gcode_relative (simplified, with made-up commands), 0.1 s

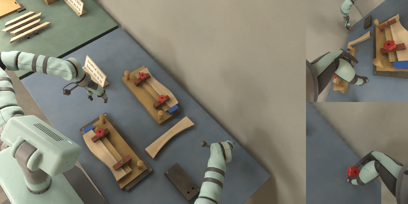R 709 -249 869, -1 0 -100, 100 2 -1, 22, tips 13 13 104, 12 59 105, 5 37 54. L 418 255 961, 0 0 -100, -63 78 0, 33, tips 13 -8 104, 13 -70 105, 5 -37 62. Base. Camera 122 -372 2066, 37 36 -86, 76 -65 5

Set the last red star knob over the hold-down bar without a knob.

T1 G91 G1 X0.0 Y0.0 Z1.0 A0.0 B0.0 C0.0 S7.3
T1 M100 (index) 1.1 -0.5 -0.4
T1 M100 (middle) 0.0 1.0 -1.6
T2 G91 G1 X0.0 Y0.0 Z0.0 A0.0 B0.0 C0.0 S32.8
